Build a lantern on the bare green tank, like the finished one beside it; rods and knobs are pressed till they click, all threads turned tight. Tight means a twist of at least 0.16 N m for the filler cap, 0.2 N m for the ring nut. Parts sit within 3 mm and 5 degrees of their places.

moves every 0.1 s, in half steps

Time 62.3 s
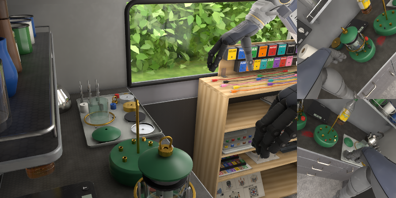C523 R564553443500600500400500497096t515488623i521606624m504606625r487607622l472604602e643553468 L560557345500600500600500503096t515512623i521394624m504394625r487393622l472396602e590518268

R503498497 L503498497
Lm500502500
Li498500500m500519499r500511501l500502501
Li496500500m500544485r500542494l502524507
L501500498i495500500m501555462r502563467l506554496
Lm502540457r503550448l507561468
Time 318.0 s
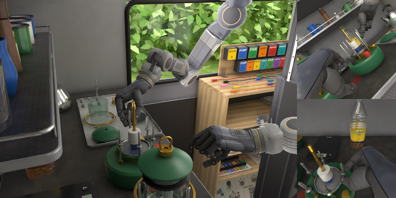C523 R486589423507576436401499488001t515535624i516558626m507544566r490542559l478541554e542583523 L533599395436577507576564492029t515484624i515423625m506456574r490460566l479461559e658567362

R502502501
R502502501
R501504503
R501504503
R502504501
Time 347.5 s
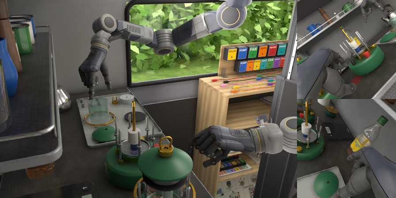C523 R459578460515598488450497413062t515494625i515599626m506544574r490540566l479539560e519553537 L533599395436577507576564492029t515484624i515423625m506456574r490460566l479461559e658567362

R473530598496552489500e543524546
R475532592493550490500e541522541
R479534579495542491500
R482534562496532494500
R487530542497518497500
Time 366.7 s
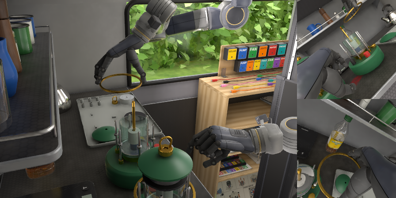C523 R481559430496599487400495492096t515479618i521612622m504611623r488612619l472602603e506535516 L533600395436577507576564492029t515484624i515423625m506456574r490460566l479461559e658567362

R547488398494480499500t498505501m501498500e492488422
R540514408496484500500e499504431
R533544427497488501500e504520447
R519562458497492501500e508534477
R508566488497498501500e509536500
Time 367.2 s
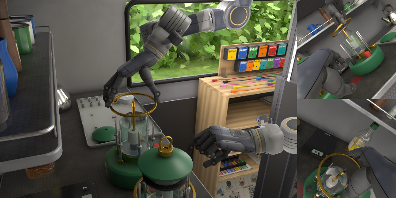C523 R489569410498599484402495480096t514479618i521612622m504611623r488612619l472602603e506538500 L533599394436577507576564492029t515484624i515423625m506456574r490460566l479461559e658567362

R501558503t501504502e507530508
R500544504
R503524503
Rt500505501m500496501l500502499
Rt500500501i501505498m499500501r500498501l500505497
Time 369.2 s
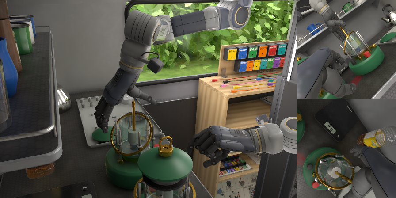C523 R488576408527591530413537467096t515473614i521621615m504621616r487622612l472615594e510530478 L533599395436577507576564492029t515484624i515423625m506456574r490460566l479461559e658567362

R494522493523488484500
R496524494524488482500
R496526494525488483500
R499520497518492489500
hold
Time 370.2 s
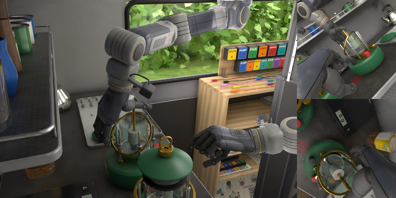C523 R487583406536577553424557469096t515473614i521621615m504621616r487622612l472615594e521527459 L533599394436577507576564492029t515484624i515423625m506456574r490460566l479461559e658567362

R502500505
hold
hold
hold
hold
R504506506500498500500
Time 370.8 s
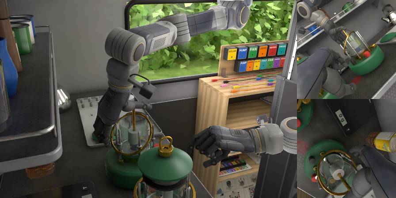C523 R487583406536577553424557469096t515473614i521621615m504621616r487622612l472615594e521527459 L533599394436577507576564492029t515484624i515423625m506456574r490460566l479461559e658567362

R505514509
R503518508
R504516506
R504512506
R502508505
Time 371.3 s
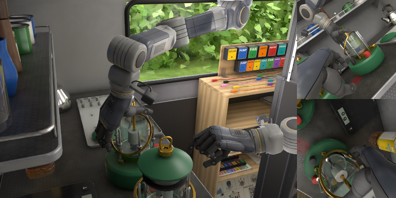C523 R487587407535577553424557468096t515473614i521621615m504621616r487622612l472615594e520530461 L533599394436577507576564492029t515484624i515423625m506456574r490460566l479461559e658567362

hold
Rt500499500
R503500503
hold
Rt500504502i500496503m500495503r500496503l500496503
Rt500512507i500488508m500488508r500488508l500495504
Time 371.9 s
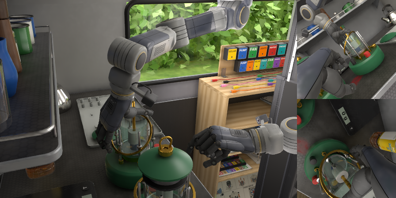C523 R487588407535577553424557468096t515473615i521620615m504620617r488621613l472614595e520531461 L533599394436577507576564492029t515484624i515423625m506456574r490460566l479461559e658567362

Ri500492505m500494504r500494504l500498502
Rt500503501i500499500m500500499r500495503l499500500
Rt500504500i499498499
Rm500501498
Rt500505502i500495502m500498501r500498501l500498501
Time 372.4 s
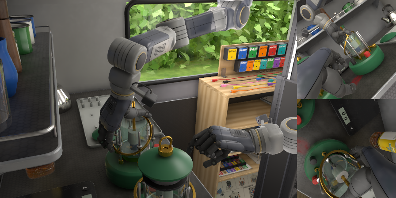C523 R487588407535577553424557468096t515480618i521616618m504616619r488613618l472610598e520531461 L533599394436577507576564492029t515484624i515423625m506456574r490460566l479461559e658567362

hold
Ri500494503
hold
Rt500505502m500498501r500499501l500499501
Ri499494503
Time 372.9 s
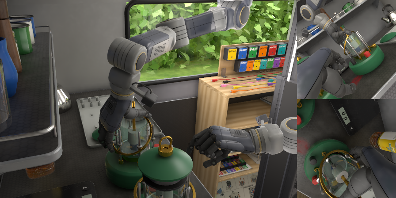C523 R487588407535577553424557468096t515481619i521615618m504614620r488611620l472608600e520531461 L533599394436577507576564492029t515484624i515423625m506456574r490460566l479461559e658567362

Rt500506502r500498501
hold
hold
R501496503497500501500
R499494502494500504500t500504501i500492503
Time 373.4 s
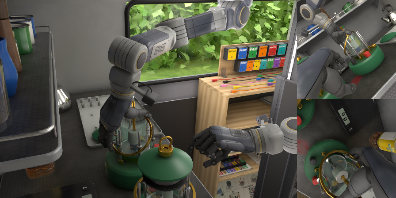C523 R487587407535578552424556467096t515482619i521616618m503614620r488609620l472607600e520531461 L533599394436577507576564492029t515484624i515423625m506456574r490460566l479461559e658567362

R497492501493500506500e488494517
R498490499490500507500
R498488499485500509500
R500486500482500510500t498503501i500493503
R500482500481500513500
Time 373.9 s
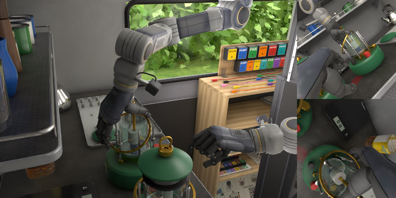C523 R486585406528587542419545461096t515482619i522616619m504614620r488609620l472607600e514531470 L533599394436577507576564492029t515484624i515423625m506456574r490460566l479461559e658567362

R500478500478500514500
R499476502475500515500
R501474503475500517500
R504476506475500517500t500503501i499492503
R507480510473500516500
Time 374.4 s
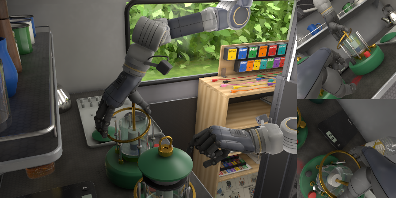C523 R486579405513597519414521453096t514481619i522615619m504614621r488609620l472607600e508534484 L533599394436577507576564492029t515484624i515423625m506456574r490460566l479461559e658567362

R509486515473500516500e489514559
R511490518475500515500
R513492519478500514500
R515496520479502512500
R512498517488512508500
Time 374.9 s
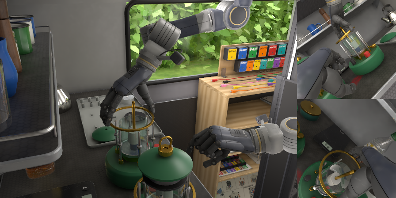C523 R488577409499600497412498453096t514481619i521615619m504614621r488609620l472607600e507539500 L533599395436577507576564492029t515484624i515423625m506456574r490460566l479461559e658567362

R508500510497522503500
R506502505500526500500
R506502505501528498500
R506500505500526500500
R506500507500522500500e501494478
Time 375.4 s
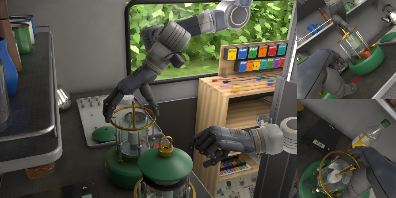C523 R490578410498600497403498476096t515481619i521615619m504614621r488609620l472607600e508541497 L533600394436577507576564492029t515484624i515423625m506456574r490460566l479461559e658567362

R505500504500514500500t501503501
hold
R501498503502500501500
hold
hold
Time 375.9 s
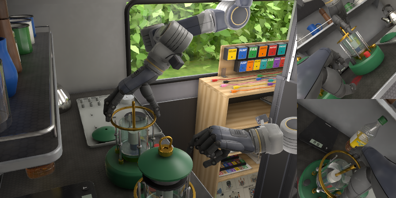C523 R490578410498600497402497480096t516481619i521615619m504614621r488609620l472607600e507540495 L533599395436577507576564492029t515484624i515423625m506456574r490460566l479461559e658567362

R503506503494500499500
R505512504489500499500
R505512504
R501510503497500501500
R502510501
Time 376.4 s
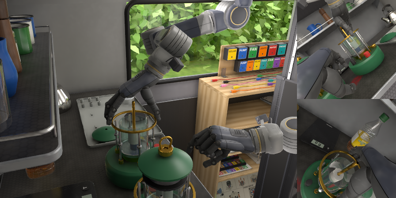C523 R490581410498600492402496480096t516481619i521615619m504614621r488609620l472607600e508543497 L533599395436577507576564492029t515484624i515423625m506456574r490460566l479461559e658567362

R502508501
R502508501498500499500
R503508503496500498500
R502508505492500498500t499504500i500492503
R500508504489500499500
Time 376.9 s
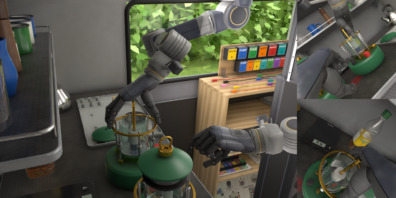C523 R490583410499599488402497480096t516481619i522615619m504614621r488609620l472607600e509545499 L533599394436577507576564492029t515484624i515423625m506456574r490460566l479461559e658567362

R500508504487500499500
R501508503488500497500
R501506503490500498500
R501506503492500498500
R501512503e502506510
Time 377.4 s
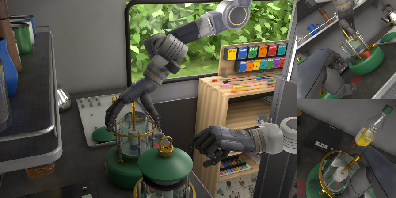C523 R490586410501598479402497480096t515482618i522615619m504614621r488609620l472607600e510550504 L533599395436577507576564492029t515484624i515423625m506456574r490460566l479461559e658567362

R503516503e502504505
R501518503e503506503
R501518503
R501516503
R501514503
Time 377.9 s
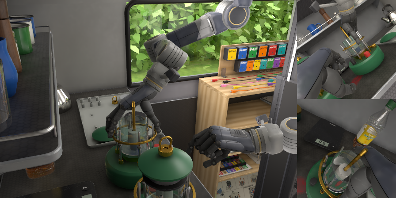C523 R490591410501598479402497480096t515482618i522615619m504614621r488609620l472607600e511552505 L533599394436577507576564492029t515484624i515423625m506456574r490460566l479461559e658567362

R501508503
hold
hold
R502498501500498500500t500501501i499496502
R502498501498496499500t500499500i499500500m500501500
R501498503498498499500t499499500i500501499m500502499r500502499l500502499
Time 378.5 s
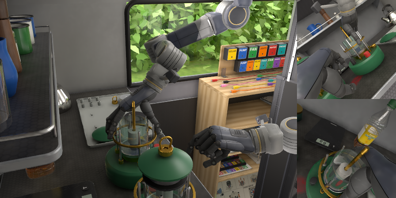C523 R490592410501598479402497479096t515481619i522616619m503614621r488609620l472607600e511552506 L533599395436577507576564492029t515484624i515423625m506456574r490460566l479461559e658567362

R503498503500502500500t502497499i500503498m500503498r500503498l500503498
Rt500496498i500504497m500504497r500505497l500504497
R502494501500498500500t500495497i500504497m500505496r500509494l500507494
R500486500t498496497r500509494l500508493
R501474503500502500500t498497498m501503498
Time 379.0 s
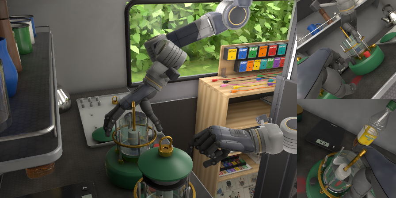C523 R490590410502598479402497479096t515475616i522621615m503620616r488619614l472613596e511552506 L533599395436577507576564492029t515484624i515423625m506456574r490460566l479461559e658567362

R502454501t500498499i499500500r500503498
R502440501t501499499l499504496e486468492
R504458502
hold
R502498501
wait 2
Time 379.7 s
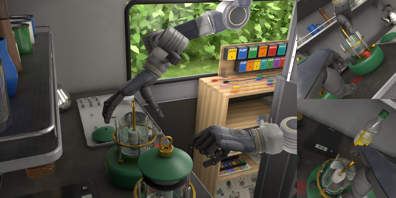C523 R490580410501598479402497480096t515473614i521621615m504621615r488621612l472615594e509547504 L533599395436577507576564492029t515484624i515423625m506456574r490460566l479461559e658567362

hold
R500482524500496500500t500506504i500491506m500492506r500492506l500492506
R499466550502488501500t500512507i500487508m500489508r500488508l500489508
R497470578505472502500t500511507i500487508m500488508r500488508l499490507
R497484598508458502500i500491505m500488505r500489504e516494613
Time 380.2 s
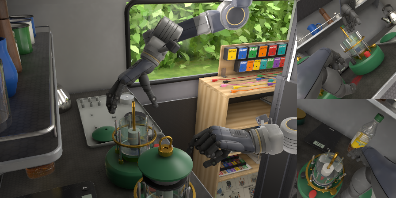C523 R490575423503598482407497465096t515484621i521609623m504610624r488609621l473601604e509546515 L533599394436577507576564492029t515484624i515423625m506456574r490460566l479461559e658567362

R497498608508452502500t500504502i500494503m500494502r500494502l499500500e532496627
R496508610509448504500t500503501i500499500m499500500r500496501e547502623
R499516607509448504500t500507502i500498501m500501500e558506613
R500522606509448504500t500502501m500498500r500499500
R498530605508448506500i500499500m500498500
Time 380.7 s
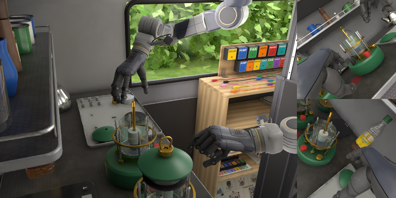C523 R488578450506600492431498428096t515490623i521603625m504606625r488604622l472600605e523547548 L533599395436577507576564492029t515484624i515423625m506456574r490460566l479461559e658567362

R497538602507448508500t500501500i501500500m500498500
R499544598507448508500i500501500
R501552595507448508500
R500556586505450509500
R501558575503454508500e537518515
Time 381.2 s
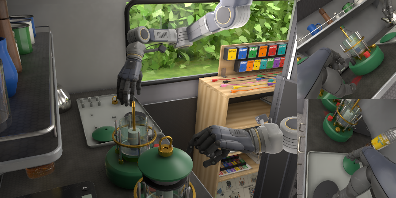C523 R487593479500600499477499403096t515491623i521603625m504604625r488604622l472600604e541553562 L533599395436577507576564492029t515484624i515423625m506456574r490460566l479461559e658567362

R501556560504466506500e528514511
R501550547502478505500e522516504
R500540533501488503500
R503532523
R503518512
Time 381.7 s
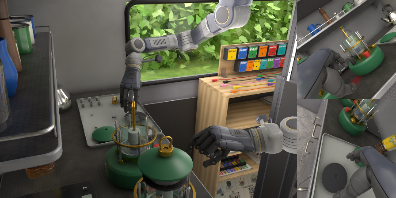C523 R487605490497600499492499400096t515491623i521603625m504604625r488604622l472601604e548557563 L533599395436577507576564492029t515484624i515423625m506456574r490460566l479461559e658567362

hold
hold
hold
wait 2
R501496498
hold
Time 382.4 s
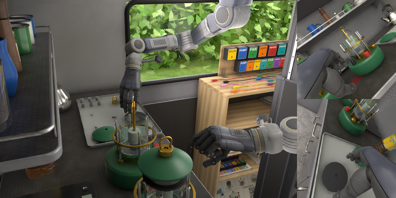C523 R487605490497600500491499400096t515491623i521603625m504604625r488604622l472601604e548557563 L533599395436577507576564492029t515484624i515423625m506456574r490460566l479461559e658567362

R503498499
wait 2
R503526499499500502500
R503550497
R503550499
R502538501e502510495
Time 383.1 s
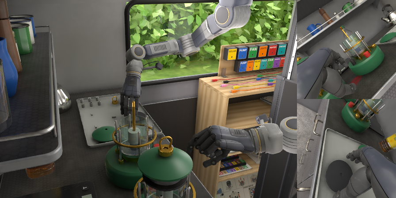C523 R487614489496600499491499400096t515491623i521603625m504604625r488604622l472601604e550562561 L533599395436577507576564492029t515484624i515423625m506456574r490460566l479461559e658567362

R503522499
R503512499
hold
hold
hold
Rt500508501i500493500m500491500r500492500l500493503
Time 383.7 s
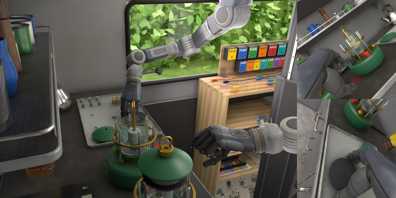C523 R487617489496600499491499400096t515491623i521603625m504604625r488604622l472601604e550562561 L533599395436577507576564492029t515484624i515423625m506456574r490460566l479461559e658567362

Ri500490500m500487500r500488500l500491504
Rt500507501i500489500m500487501r500489500l500495502
Rt500505500i500497499m500494500r500496500l500499501
Rt500503500i500496500m500497500r500497500
Rt500505501i500499500m500499500r500496500l500499500
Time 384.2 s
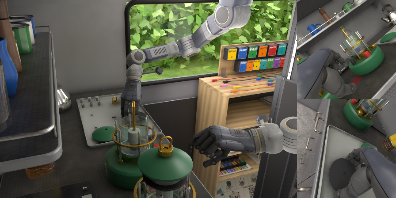C523 R487617489496600499491499400079t515498624i521592625m504592625r488592622l473591609e550562561 L533599395436577507576564492029t515484624i515423625m506456574r490460566l479461559e658567362

Rt500509501i500496501m500498500
Rt500511501i500496501m500497500
Rt500511501i500495501m500496500r500498500l500499501
Ri500494500
hold
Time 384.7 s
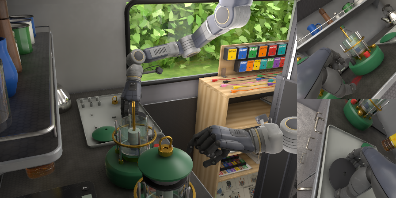C523 R487617489496600499491499400077t515500625i521592626m504592625r488587622l473589609e550562561 L533599395436577507576564492029t515484624i515423625m506456574r490460566l479461559e658567362

hold
R502494501
R502484501
R502476501
R502474501
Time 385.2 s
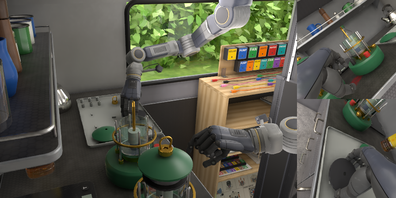C523 R487614489496600499491499400077t515500625i521592625m504592625r488587622l473589609e550561562 L533599395436577507576564492029t515484624i515423625m506456574r490460566l479461559e658567362

R502482501
R503494499
hold
hold
R502470481
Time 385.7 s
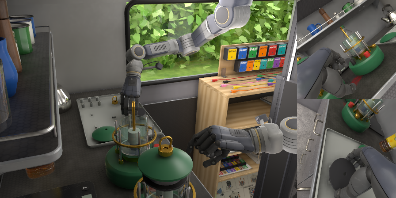C523 R487612489496600499491499400077t515500625i521591625m504592625r488587622l473589609e549561562 L533599395436577507576564492029t515484624i515423625m506456574r490460566l479461559e658567362

R503438460
R505420441e455464497
R508412429500502500500e445458490
R508410420499502502500e438458481
R508412416499502502500e432456471
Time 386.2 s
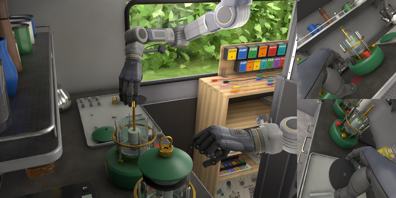C523 R488589470495600499490499400077t515500625i521592625m504592625r488587622l473589609e536551559 L533600395436577507576564492029t515484624i515423625m506456574r490460566l479461559e658567362

R510414410e428454460
R512418407497502501500e429456448
R511424404e431452440
R510428401497502501500e433448430
R510434397499504502500e438450419
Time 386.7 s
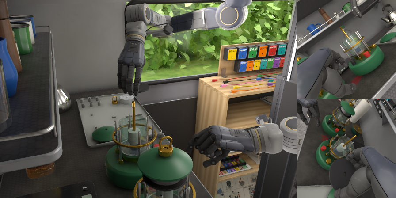C523 R491567443495600499489498401077t515500625i521591625m504592625r488587622l473589609e517537544 L533599395436577507576564492029t515484624i515423625m506456574r490460566l479461559e658567362

R509442394e446454411
R506452395497502501500e456458409
R504464396497502501500e466466407
R500484408e476482412
R497502424e486492425
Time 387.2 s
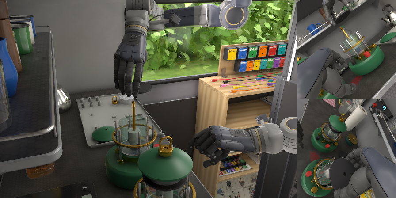C523 R492558417495600498487498401077t515500625i521592625m504592625r488587622l473589609e506527518 L533599395436577507576564492029t515484624i515423625m506456574r490460566l479461559e658567362

R496518447e494504451
R494524469e498510471
R495516487
R498506499
hold
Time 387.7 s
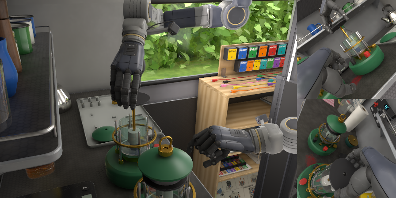C523 R490562408494600498487497401077t515500625i521592625m504592625r488587622l473589609e505528510 L533599395436577507576564492029t515484624i515423625m506456574r490460566l479461559e658567362

hold
hold
hold
R503498503
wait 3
R501498503502500501500
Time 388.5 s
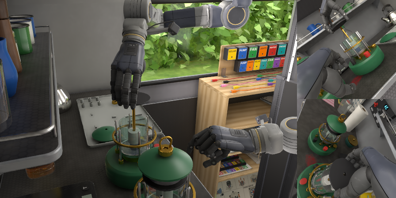C523 R490562408494600498487497401077t515500625i521592625m504592625r488587622l473589609e505528511 L533599395436577507576564492029t515484624i515423625m506456574r490460566l479461559e658567362

R501500503
R501504503502500501500
R501506503
R501510503
R503520503
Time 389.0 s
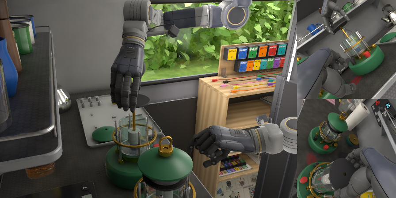C523 R490565408494600499487498401077t515500625i521592625m504592625r488587622l473589609e505528511 L533599395436577507576564492029t515484624i515423625m506456574r490460566l479461559e658567362

R504552502
R502578501e505538502
R501562503
R501532503
R501512503
